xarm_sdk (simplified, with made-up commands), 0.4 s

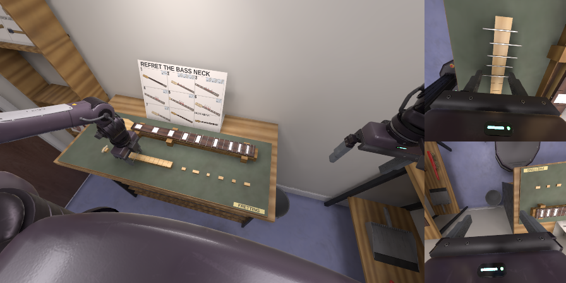R 421 -290 304, 0 0 -100, 0 100 0, 110. L 389 454 42, 2 0 -100, 100 1 2, 59. Base. Head 16 54. Camera 129 22 679, 55 16 -82, 27 -96 0
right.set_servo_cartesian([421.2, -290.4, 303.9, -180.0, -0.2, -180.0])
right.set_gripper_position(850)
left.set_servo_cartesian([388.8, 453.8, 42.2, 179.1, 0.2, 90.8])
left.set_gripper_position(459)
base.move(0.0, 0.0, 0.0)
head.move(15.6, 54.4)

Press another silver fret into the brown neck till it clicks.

right.set_servo_cartesian([420.1, -290.7, 304.3, -180.1, -0.1, -180.0])
left.set_servo_cartesian([381.0, 454.2, 44.9, 180.1, 0.0, 90.8])
left.set_gripper_position(382)
base.move(0.1, 0.0, 0.0)
